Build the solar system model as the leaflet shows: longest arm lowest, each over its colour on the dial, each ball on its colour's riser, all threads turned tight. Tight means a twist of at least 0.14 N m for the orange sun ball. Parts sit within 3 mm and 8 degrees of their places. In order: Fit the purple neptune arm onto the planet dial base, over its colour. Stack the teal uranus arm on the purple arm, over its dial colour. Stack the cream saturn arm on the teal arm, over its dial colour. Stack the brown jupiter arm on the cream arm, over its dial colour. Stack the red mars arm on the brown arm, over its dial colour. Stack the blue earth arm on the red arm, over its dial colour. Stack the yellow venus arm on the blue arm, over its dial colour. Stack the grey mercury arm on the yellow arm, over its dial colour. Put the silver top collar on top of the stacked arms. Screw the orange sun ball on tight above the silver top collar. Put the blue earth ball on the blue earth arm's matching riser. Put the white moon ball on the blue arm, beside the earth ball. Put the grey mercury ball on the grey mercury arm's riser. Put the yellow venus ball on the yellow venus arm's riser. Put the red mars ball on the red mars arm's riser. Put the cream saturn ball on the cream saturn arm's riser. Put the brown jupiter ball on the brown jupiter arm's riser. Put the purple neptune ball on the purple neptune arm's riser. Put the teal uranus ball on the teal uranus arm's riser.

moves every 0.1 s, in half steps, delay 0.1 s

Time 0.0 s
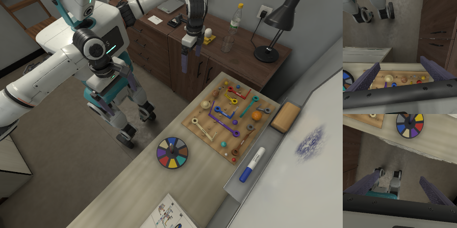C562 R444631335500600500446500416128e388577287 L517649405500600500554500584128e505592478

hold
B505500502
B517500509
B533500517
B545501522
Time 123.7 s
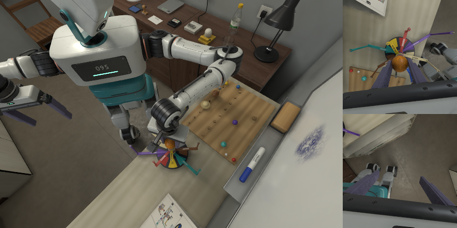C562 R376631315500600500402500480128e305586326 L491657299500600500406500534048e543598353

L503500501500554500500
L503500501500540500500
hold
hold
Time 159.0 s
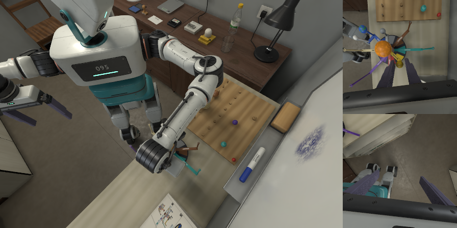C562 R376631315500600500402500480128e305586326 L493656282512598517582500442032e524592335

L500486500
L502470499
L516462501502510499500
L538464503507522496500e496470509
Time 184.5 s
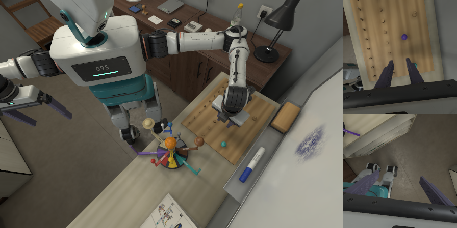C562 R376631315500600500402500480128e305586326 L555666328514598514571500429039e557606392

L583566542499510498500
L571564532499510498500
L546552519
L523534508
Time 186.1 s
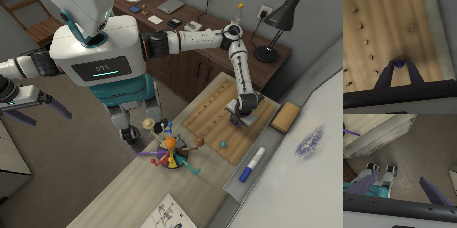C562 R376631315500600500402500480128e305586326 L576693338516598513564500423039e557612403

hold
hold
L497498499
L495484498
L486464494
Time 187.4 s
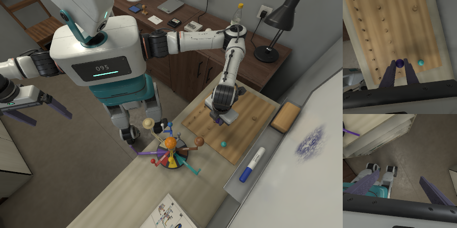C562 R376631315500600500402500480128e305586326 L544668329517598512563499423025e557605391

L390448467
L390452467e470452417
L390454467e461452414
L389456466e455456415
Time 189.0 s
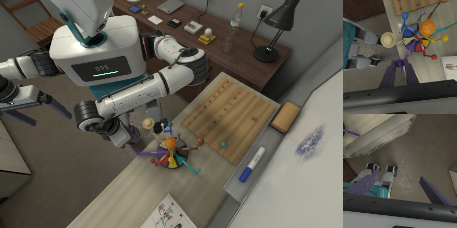C562 R376631315500600500402500480128e305586326 L455650303516598513564500423025e510582331

hold
hold
L493502490
L482504483
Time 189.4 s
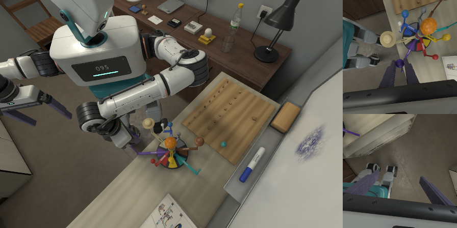C562 R376631315500600500402500480128e305586326 L455651303516598513564500423025e510583331

L474506476
L471506475
L478506480
L487504489
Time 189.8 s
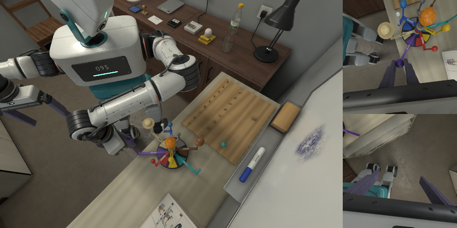C562 R376631315500600500402500480128e305586326 L450652298516598513564500423025e504584328

L494506494
L499510498
L500512500
L500512500
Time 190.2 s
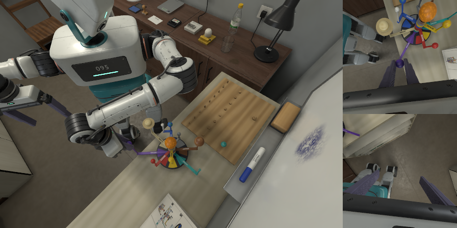C562 R376631315500600500402500480128e305586326 L448654296516598513564500423025e502585327

L500512500
L500510500
L500506500
hold
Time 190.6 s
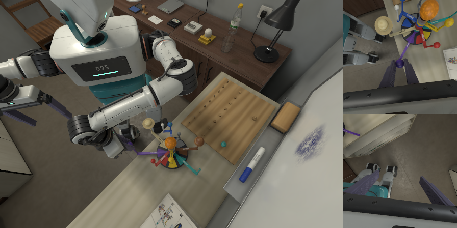C562 R376631315500600500402500480128e305586326 L448656296516598513564500423025e502586326

hold
L500502500502498499512
hold
L500502500500500500500
hold
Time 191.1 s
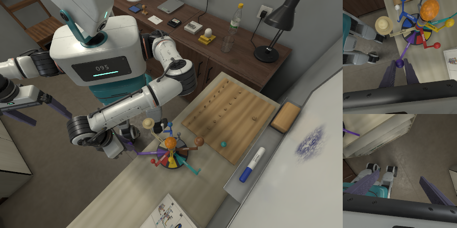C562 R376631315500600500402500480128e305586326 L448656296516598514564500423025e502586326

hold
hold
L501488502e500486504
L503470501
L521456509
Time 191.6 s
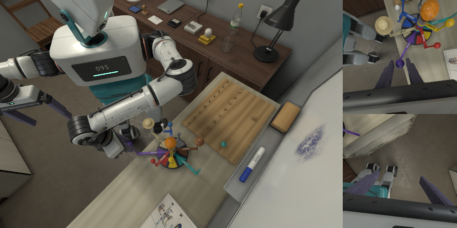C562 R376631315500600500402500480128e305586326 L449655296516598514564500423037e502585326

L553446524500502500500
L585454537502504499500
L607472543501506497500e589488553
L616490545503506496500e593498562
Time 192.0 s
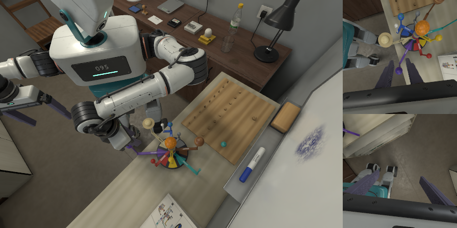C562 R376631315500600500402500480128e305586326 L459645301516598513563500422037e512581332

L620502543504506498500e591500570
L622512538504508498500e583500576
L622520535503508496500e577512577
L622526530503508496500e570528574
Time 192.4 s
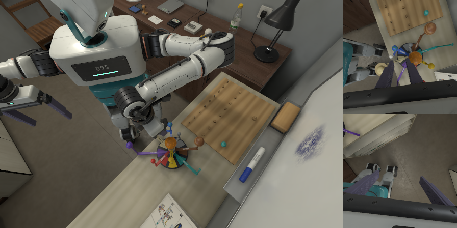C562 R376631315500600500402500480128e305586326 L485645310518598513559500419037e532580348

L621532524503508496500e562536571
L622538517503508496500e554542569
L622542513503508496500e546544566
L619548507503508496500e534540557
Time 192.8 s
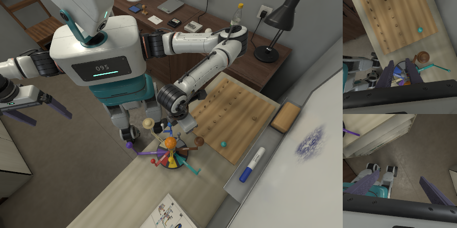C562 R376631315500600500402500480128e305586326 L509650315520597513554500416037e547588365

L614556498502508495500e526538545
L612562489502510495500e518536529
L607570480502510495500e511530517
L596578472502510495500
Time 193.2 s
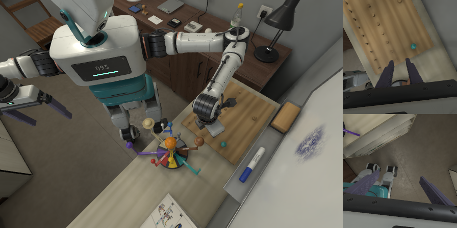C562 R376631315500600500402500480128e305586326 L537663316523596513548501412037e553597375

L581586464500508496500
L557580467498506496500
L531560477498504496500
L511536487
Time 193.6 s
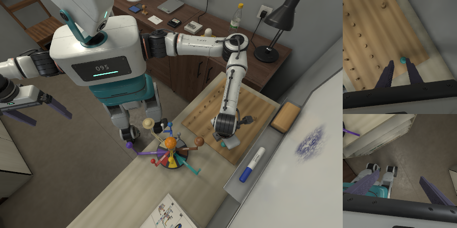C562 R376631315500600500402500480128e305586326 L555681310525596513543501410037e554603373

L503516494499502498500
hold
hold
hold
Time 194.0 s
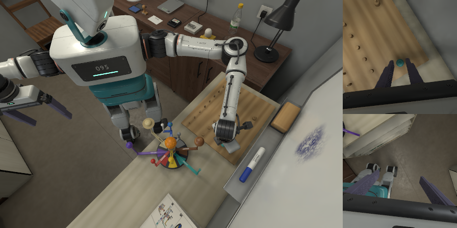C562 R376631315500600500402500480128e305586326 L556686308527596513542500409037e553604371

L500506500
L500514500
L500526500
L498532501
L498528501
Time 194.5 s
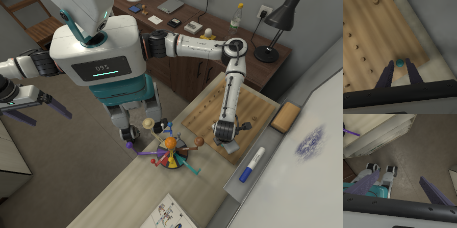C562 R376631315500600500402500480128e305586326 L556689308527596512542500409037e553605371

L500518500498500501463
hold
hold
hold
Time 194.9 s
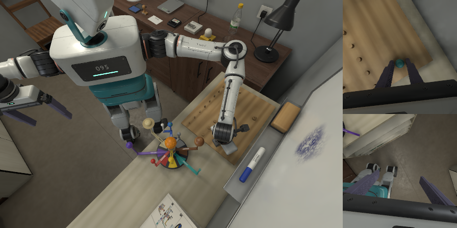C562 R376631315500600500402500480128e305586326 L556693308526596512542500409037e553607370

hold
L500500500
L499498498
L496484497
L487462493
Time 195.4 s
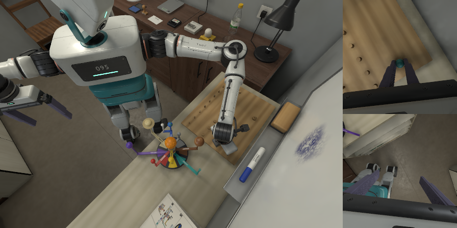C562 R376631315500600500402500480128e305586326 L556692308526596512542500409025e553607370

L469436480
L450416465
L438408451e472458447
L434410444
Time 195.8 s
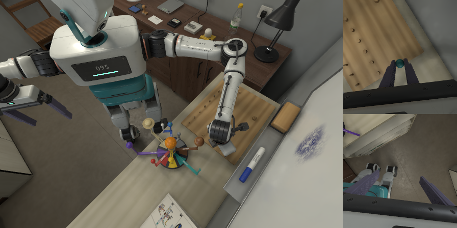C562 R376631315500600500402500480128e305586326 L548677302526596511542499409025e552603367

L435414437
L439416431
L443422426
L449434425
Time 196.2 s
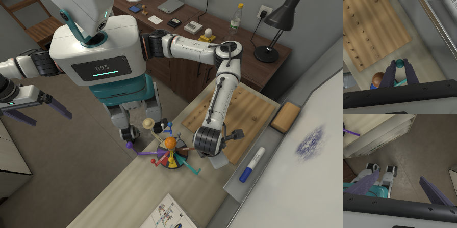C562 R376631315500600500402500480128e305586326 L534658288526596512542500409025e542594353

L464462440
L479488459
L492498480
L499500494
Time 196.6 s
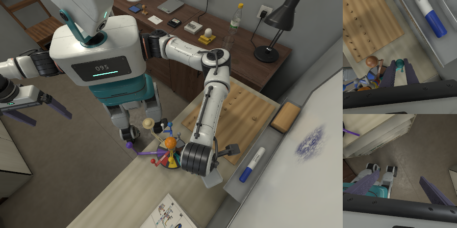C562 R376631315500600500402500480128e305586326 L527651276526596512542500409025e530591340

hold
hold
L491502496e491492496
L480504492
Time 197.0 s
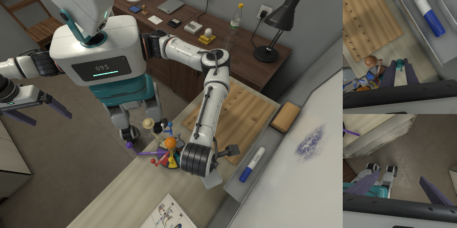C562 R376631315500600500402500480128e305586326 L527651276526596512542500409025e529591340

L474504489
L473506487
L479506491
L488506495
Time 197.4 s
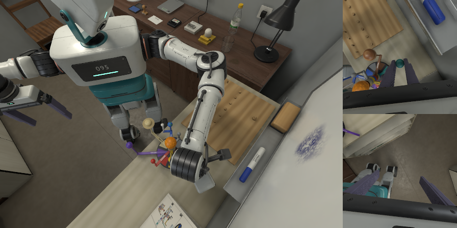C562 R376631315500600500402500480128e305586326 L521652273526596512542500409025e526590337

L496508497
L499510498
L500512500
L500512500
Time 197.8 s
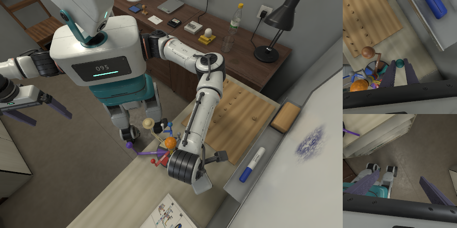C562 R376631315500600500402500480128e305586326 L520654273526596512542500409025e525591336

L500512500
L500510500
L501506502
hold
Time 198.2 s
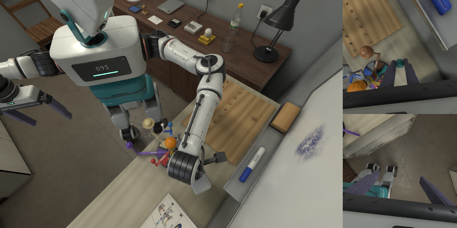C562 R376631315500600500402500480128e305586326 L520656273526596512542500409025e525592336

hold
hold
L500500500502500499512
hold
hold
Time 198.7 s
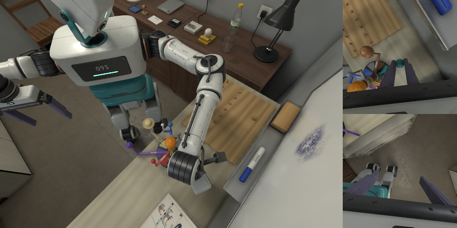C562 R376631315500600500402500480128e305586326 L520656273527596512542500409025e525592336

hold
hold
hold
L500490500500500500540
L500470500500500500540
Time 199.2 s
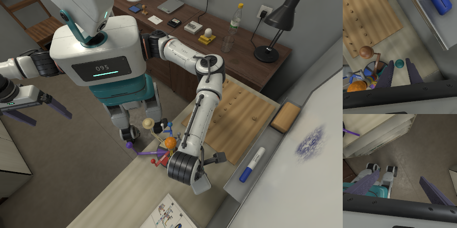C562 R376631315500600500402500480128e305586326 L520656273527596512542500409048e525592336

L499448498497500506521
L497428499492500515500
L501440502491500518500
L501482502492500515500
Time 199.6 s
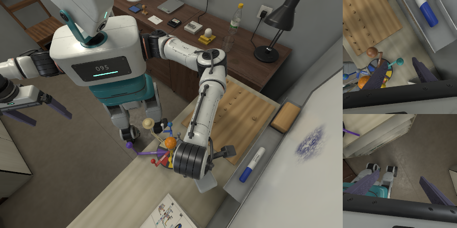C562 R376631315500600500402500480128e305586326 L520643273520598509542500409077e526588338

L500508500497500511500e515502510
Le505498504
hold
hold
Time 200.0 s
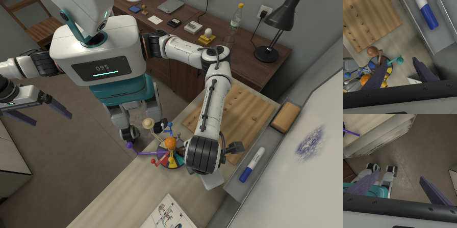C562 R376631315500600500402500480128e305586326 L520643273513599506542500409080e529588341

hold
L502502499
hold
hold
hold
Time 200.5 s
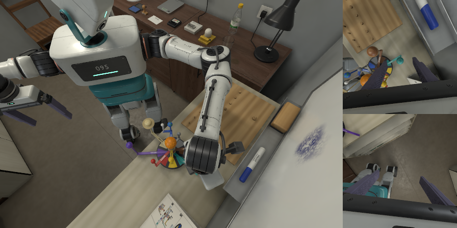C562 R376631315500600500402500480128e305586326 L520643273513599506542500409080e529588341

hold
hold
hold
hold
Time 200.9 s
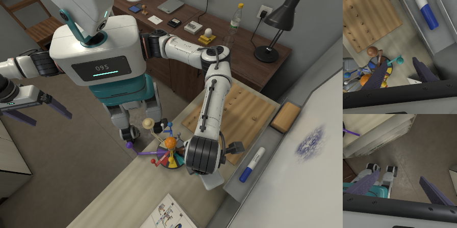C562 R376631315500600500402500480128e305586326 L520644273513599506542500409080e529588341

hold
hold
hold
hold
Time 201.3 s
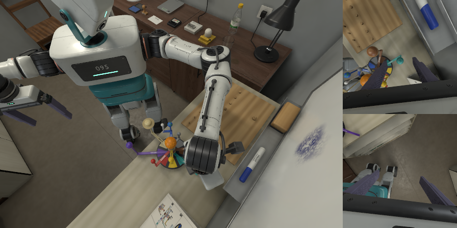C562 R376631315500600500402500480128e305586326 L520644273513599506542500409080e529588341

done
